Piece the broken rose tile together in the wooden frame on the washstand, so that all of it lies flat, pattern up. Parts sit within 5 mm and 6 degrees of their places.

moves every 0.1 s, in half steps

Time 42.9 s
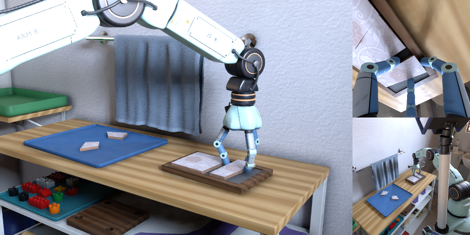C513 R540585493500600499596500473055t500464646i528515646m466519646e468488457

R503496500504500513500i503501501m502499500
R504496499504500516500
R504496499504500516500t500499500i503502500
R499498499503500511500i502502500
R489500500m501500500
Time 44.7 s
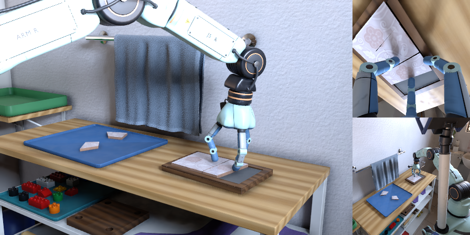C513 R533583494488599503596512473059t500463646i533519647m468519647e468488457

R494484503i503501500m494500500
R485478516500496500500i503502500m495501500
R471480530500492500500m499502500
R454486544501488499500
R440494556500486497500
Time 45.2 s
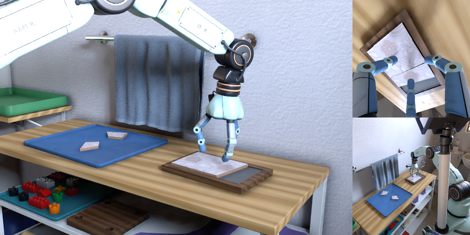C513 R525579501489599503597511480067t500458646i536520647m463520647e464482459

R427498569501484496500
R422500574501484496500
R419498577500482497500
R419498577501482499500
R417500576501482499500
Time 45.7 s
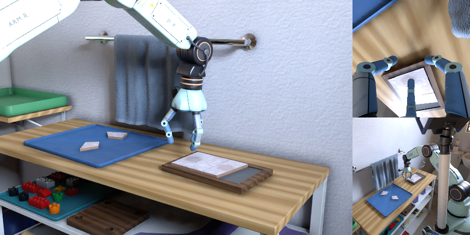C513 R504579522492600501600508496067t500458646i536520647m463521647e453475468

R417500576500482497500
R415500576501482496500
R413500575503482497500
R412498573501482499500
R412498570500482497500
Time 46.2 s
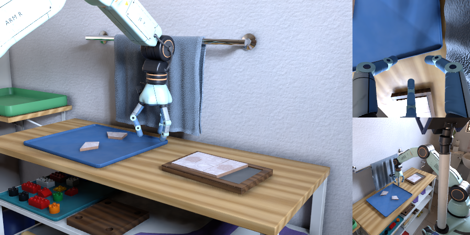C513 R481578542495600501599505513067t500458646i536520647m463521647e442473477

R412500570500482497500
R413500572500482497500
R417500576500482497500
R422500577500482497500
R430500574501484499500
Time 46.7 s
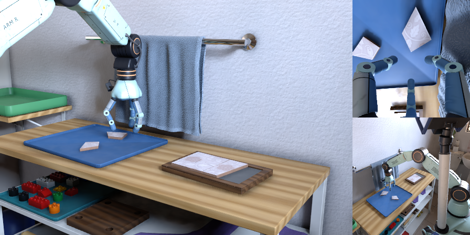C513 R458578562498600500596502529067t500458646i536520647m464521647e431477488

R444500566501486499500
R461500551501490499500
R472500537501492499500
R485500519501496499500
R496500507
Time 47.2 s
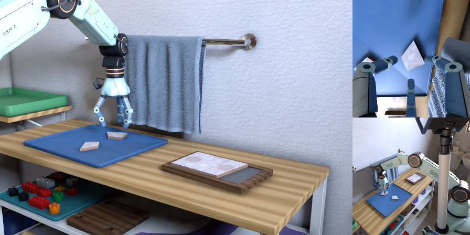C513 R450578572500600500593500536067t500458646i536520647m464521647e426483495

hold
hold
hold
hold
hold
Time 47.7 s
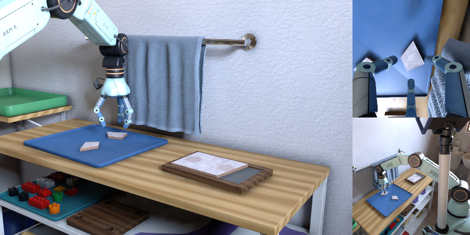C513 R450578572500600500593500536067t500458646i536520647m464521647e426483495

hold
hold
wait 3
R500510500
R500522500
R501534499
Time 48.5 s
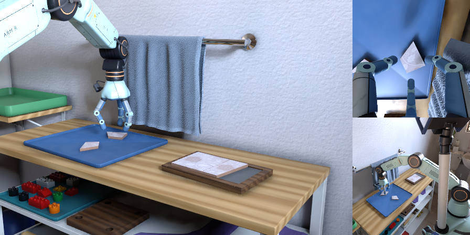C513 R450582572500600500593500536067t500458646i536520647m464521647e426484495

R501542499500498500500
R503536500
R501526499
R501514499
hold
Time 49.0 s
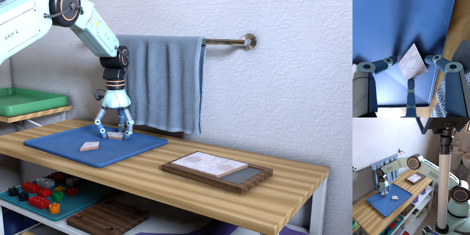C513 R451588572500600500593500537067t500458646i536520646m464520646e427488497

hold
Rt500504500i496498500m504498500
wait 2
Rt500504500
Rt500504500i495498500
Ri499500500m500501500
Rt500504500
Rt500505500
Rm500500501
Rt500501500i499499500
R501508501t500504499i494496499m505496500
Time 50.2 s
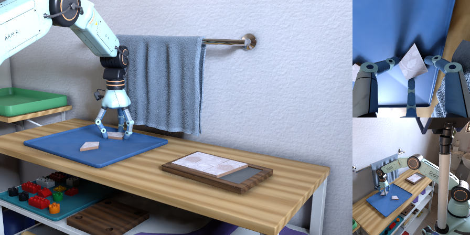C513 R450588572499600500593500537064t500462647i535521647m464521646e427488497

Rt500506498i492495498m507495499
R500504500
R499494501t500506499m508496499
R500480500500504500500i496497499
R503464497500510500500
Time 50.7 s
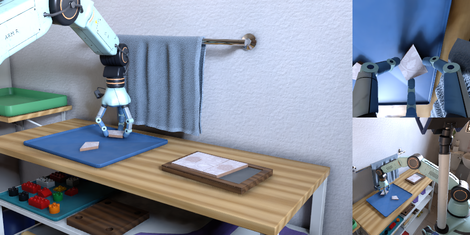C513 R451585572500600500594500535057t500465646i530518646m467520646e426487496

R513458484501518501500t500505499i495496499m506496499
R526464464501526501500t500506499
R545474443500536500500
R557488427499542501500
R567496420499546501500
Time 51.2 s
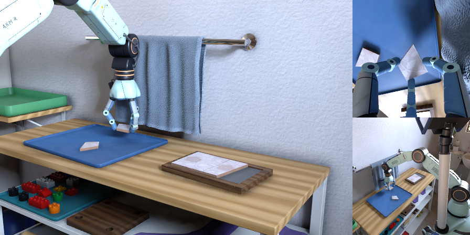C513 R461578558499600500600501505056t500465646i531518646m467520646e430476488

R573500417500550500500
R577500416500550500500
R578500417499550499500
R578500417499550499500
R575500414499550501500
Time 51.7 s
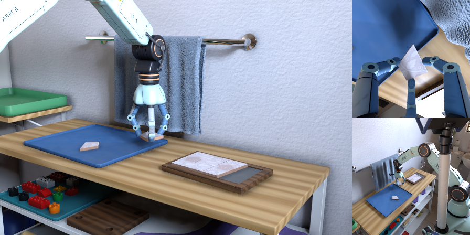C513 R482578536500600500591500459056t500465646i531518646m467520646e439469476

R575498414500550500500
R575500414499550499500
R575500414499550499500
R575500414500550500500
R574500413500550500500
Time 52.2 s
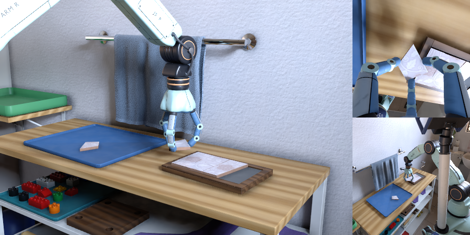C513 R502578512499600501562501422056t500465646i531518646m467520646e448467465

R573500414497548500500
R574500416499548499500
R575500414500550500500
R574500413500550500500
R574500416499550499500
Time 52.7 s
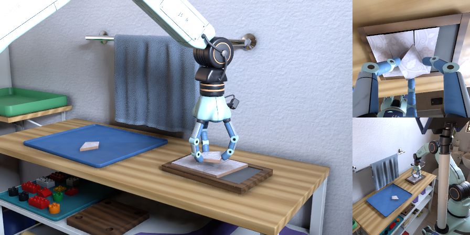C513 R522578489499600501520501402056t500465646i531518646m467520646e457469455

R567500423499544499500
R557500433500538500500
R545500449500530500500
R533500463499522499500
R521500476499514499500
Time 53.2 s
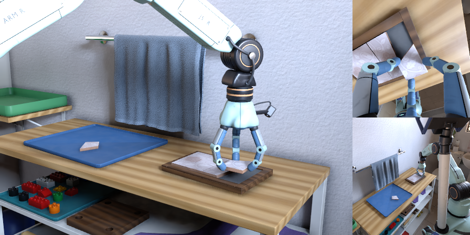C513 R535578474500600500490500400056t500465646i531518646m467520646e464473448

hold
R501500499
hold
R500500500
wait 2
R500506500500502500500
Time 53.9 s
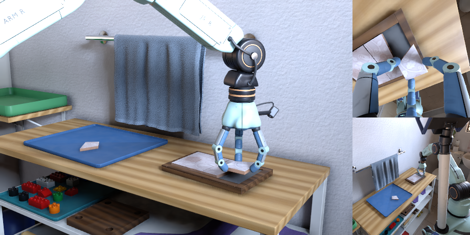C513 R536579473500600500489500401056t500465646i531518646m467520646e464474447

R499514501500504500500
R499520501500506500500
R499524501500506500500
R499522501
R499516501
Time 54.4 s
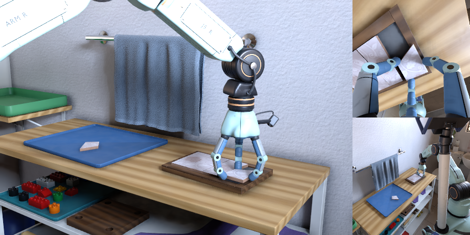C513 R535584474500600500485500401056t500465646i531518646m467520646e466476448

hold
R500502500
hold
hold
Rt500503500i497498500m503498500
Rt500501500i499500500m501500500
Rt500498500i502501500m498501500
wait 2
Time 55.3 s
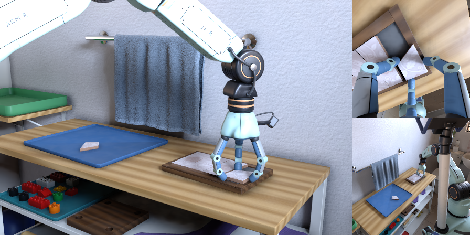C513 R535584474500600500485500401059t500463647i532519646m466520646e466477448

hold
R500500500503500503500
R501496499507500510500
R504494496510500513500m500500501
R506494497509500511500m502499500
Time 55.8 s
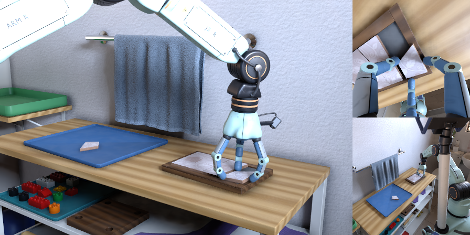C513 R535584474495600503485503401061t500463647i533519646m465521646e468478447

R499494501507500507500t500498500m501499500
R490498507i501501501
R486498511
R485500513
R487500510
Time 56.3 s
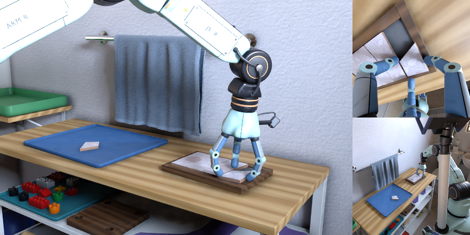C513 R533583476491599507485506401062t500461647i534520647m466520646e467478447

R493500507
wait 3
Ri499499499
hold
hold
R499490501t500503500i497498500m502498500
R493482504t500506499i493496499m507496499
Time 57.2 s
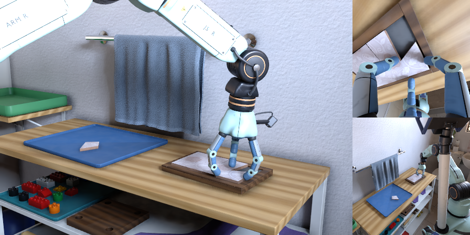C513 R532582477491599507485506401061t500462647i533519646m467520646e466477447

R478480514500494500500t500506499i493496499m507496499
R461484526500486500500t500499500i501500500m499500500
R445488539500478497500i504502501
R430494549500474497500m496502501
R417496556500470497500
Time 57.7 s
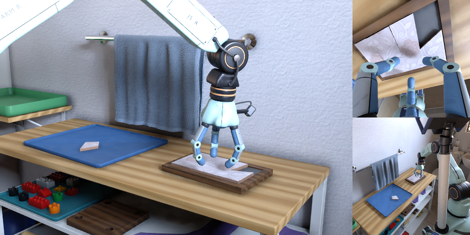C513 R520579485491599506499506400057t500463646i532518646m468518646e459469451

R410498563501468496500
R409498565501466496500
R406498565500466497500
R403498565500466497500
R403500565500466497500
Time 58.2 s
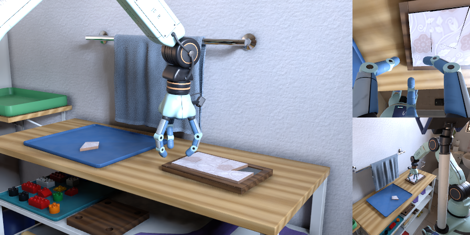C513 R495578502494600504531506405058t500463646i532519647m468518646e446460458

R406500565500466497500
R406498565501466499500
R406498565501466499500
R405500566500466497500
R405500566500466497500
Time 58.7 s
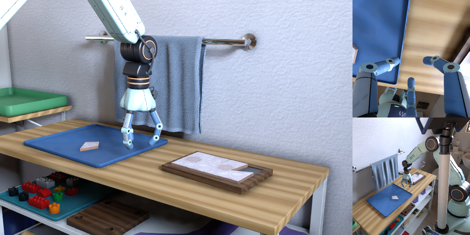C513 R470578519496600502559504420058t500463646i532519647m468518646e435456465

R406498565499466499500
R406498565499466499500
R406500565499466499500
R414500559500468500500
R423498553500472500500
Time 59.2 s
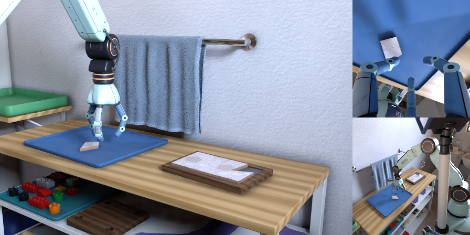C513 R447578535498600500580501440058t500463646i532519647m468518646e425458474

R441500540500478500500
R458500529500486500500
R476500516500492500500
R492500506
R499500501
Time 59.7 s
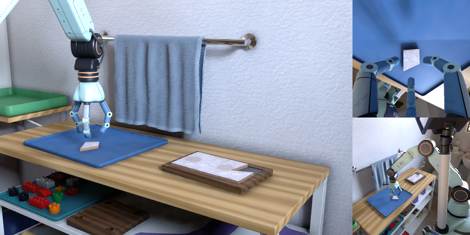C513 R435578543499600499588501453058t500463646i532519647m468518646e421459478

hold
hold
R500506500500498500500
R500514500
R500524500501498499500
R500532500
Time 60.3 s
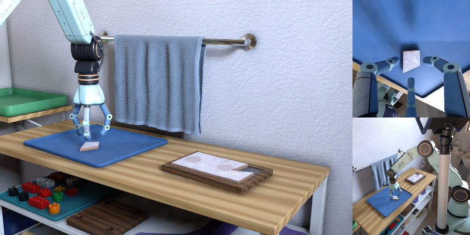C513 R435580543499600500589501454058t500463646i532519647m468518646e421460479

R499534499501496499500
R500534500
R500526500
R500518500
hold
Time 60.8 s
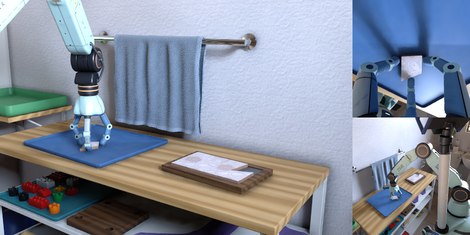C513 R435587543500600500590500456058t500463646i532519646m468518646e422464482

hold
hold
Rt500505500i496498500m503498501
hold
hold
Rt500505500i496498500m504498500
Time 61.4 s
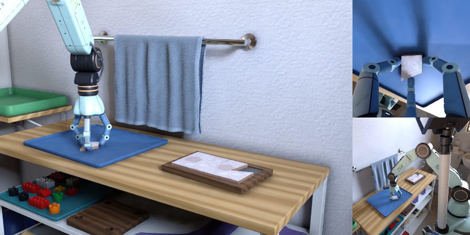C513 R435587543500600500590500456053t500467646i530517646m469518646e422464482

R499508501501498501500i496498500
Rt500499500i500501500m504498500
hold
hold
hold
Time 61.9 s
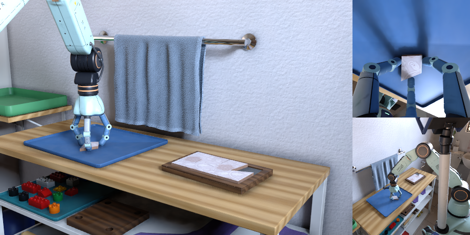C513 R435587543500600500590500456053t500467647i530518646m469518646e422464482

Rt500503499i497498499m503499499
Rt500506498i493495498m507496498
hold
R500502500
R500492500
R504476499500502500500
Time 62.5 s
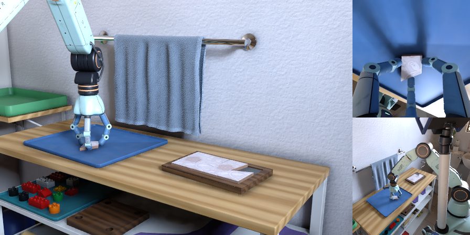C513 R435587543500600500590500456049t500469646i528517646m471517645e422463482

R511460494500506500500t500504499
R528458486501510501500
R552468475500512500500
R575478467500514500500
R593490459500518500500
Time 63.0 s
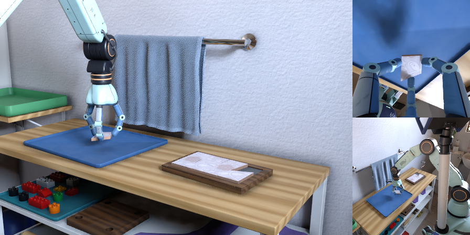C513 R445578538499600501586501448049t500469646i528517646m471516645e425458475

R601498454500520500500
R607500451499520499500
R607500451499522499500
R607502451500522500500
R607500451500520500500
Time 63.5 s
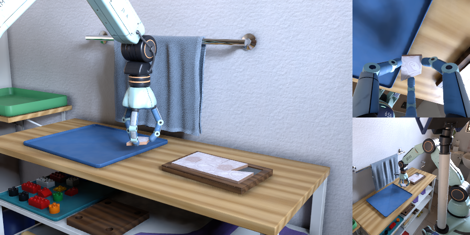C513 R476578524499600501572502431049t500469646i528517646m471516645e437460469

R605500449499520499500
R605500449499522499500
R605502452499522499500
R607500451499520499500
R607500451499520499500
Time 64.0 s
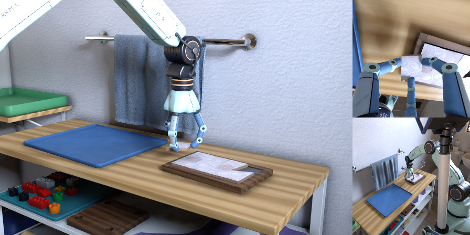C513 R505578510499600500558501418049t500469646i528517646m471517645e449467464

R604500451501522499500
R605502452501522499500
R607502451499520499500t500505499i495495498m504497499
R607502451499520499500
R598500454499520499500
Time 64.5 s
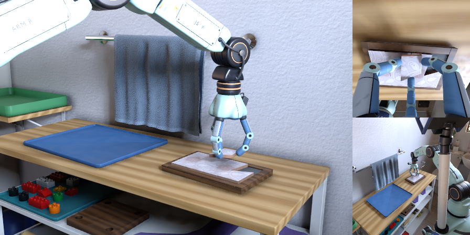C513 R534579497499600500540501408049t500469646i528516646m471516645e463480459

R587500459501518499500
R570500468501514499500
R552500475499510499500
R534500485499506499500
R517500494
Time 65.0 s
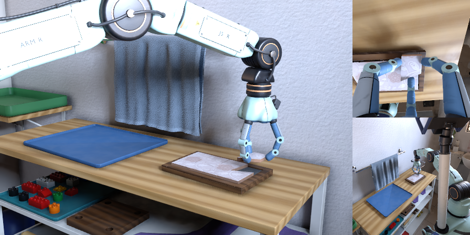C513 R549579490499600500531501405049t500469646i528516646m471516645e472495455

hold
hold
R500500500
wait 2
R500506500
R500514500
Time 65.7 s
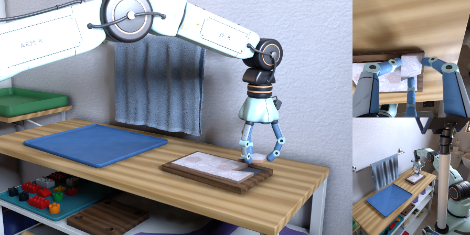C513 R549580490499600500531500405049t500469646i528516646m471516645e472496455

R500522500
R500524500m503497500
R500520500
R500516500
hold
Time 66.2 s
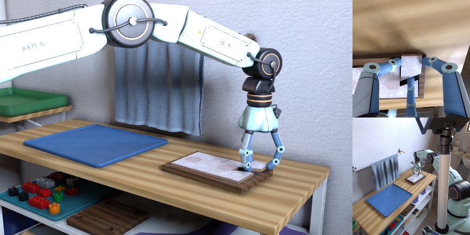C513 R549585490499600500531500405049t500469646i528516646m470516646e473498456

hold
Rt500504499i497496499m503498499
Rt500501500i499499500m501499500
Rt500499500i501501500m499501500
R500496500t500499500
R500490500t500499500
R500484500
R500482500
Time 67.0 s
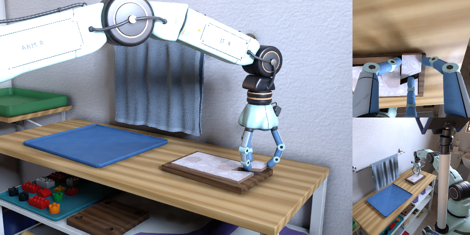C513 R549583490499600500531500405052t500467646i529517646m470517646e473497455

R500488500t500499500
R500494500t500498500
Ri501500501
hold
hold
R501492501m500501500
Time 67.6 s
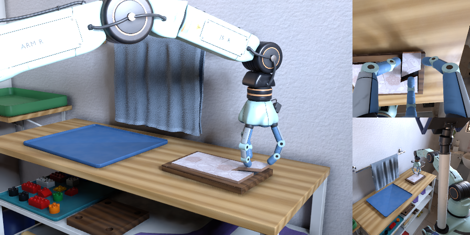C513 R549581490499600500531500405054t500465646i530517647m470517646e473496455

R501486501499496501500
R500488503497488503500
R501494504497478506500
R503496506496466510500
R504498507496460510500
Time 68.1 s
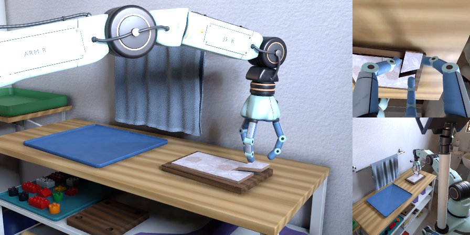C513 R549578491495600498546500411054t500465646i530517647m470518646e474503456

R501500507497466509500e519620510
R499502504497480506500e510604507
hold
R499498501
hold
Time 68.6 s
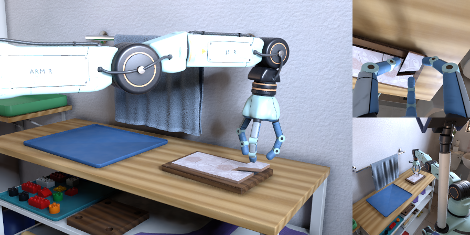C513 R549578492492600495560501420054t500465646i530517647m470518646e476521458

hold
hold
hold
R500498500501500501500
Re501506499
Re501510499
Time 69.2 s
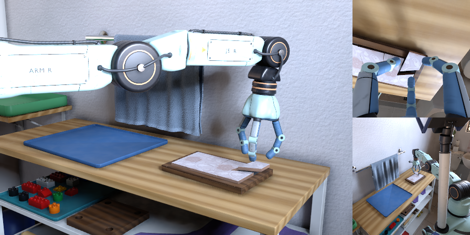C513 R549578492491600496560502420054t500465646i530517647m470518646e476520458

Re500514500
R500500500e497514500
Re499512499
hold
hold
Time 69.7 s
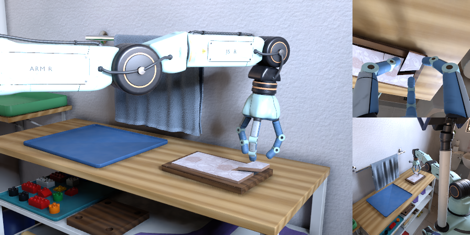C513 R549578492491600496560502420054t500465646i530517647m470518646e476522458

hold
hold
hold
R499498499
hold
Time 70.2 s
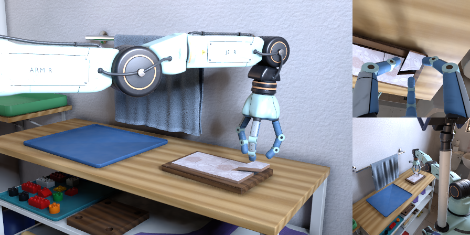C513 R549578492491599495560502420054t500465646i530517647m470518646e476523458

hold
hold
R500494500t500488500i511506500m489506500
R500490500t500476500i521512500m479512500
R499492499t500477500i520512500m480512500
hold
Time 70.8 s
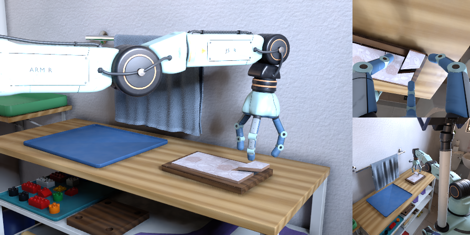C513 R549576492491599495560502420092t500445647i546527647m454527647e476523457

R500500500
Rm498501500
hold
hold
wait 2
R500502500
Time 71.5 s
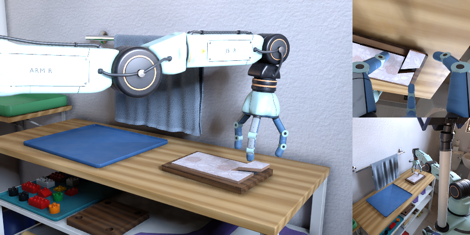C513 R549576492491599495560502420103t500440646i551530647m448530647e476523457

hold
hold
hold
R500500500500498500500
R501500501500496500500
R503498503500490500500
